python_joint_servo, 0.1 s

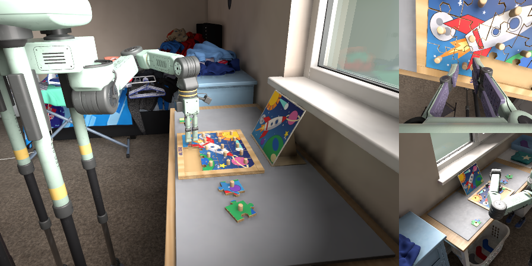R joints -82 99 79 142 76 90 -74, 518 48 58, 0 0 -100, 24 -97 0, 26. Torso joints 554. Base. Camera 472 -826 452, 9 91 -41, 99 -11 -3
arm.servo_j([-1.427, 1.732, 1.374, 2.470, 1.318, 1.563, -1.296])
arm.gripper.move(0.026)
torso.move(0.554)
base.move(0.000, 0.000, 0.000)

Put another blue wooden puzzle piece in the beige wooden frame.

arm.servo_j([-1.346, 1.766, 1.342, 2.445, 1.271, 1.563, -1.358])
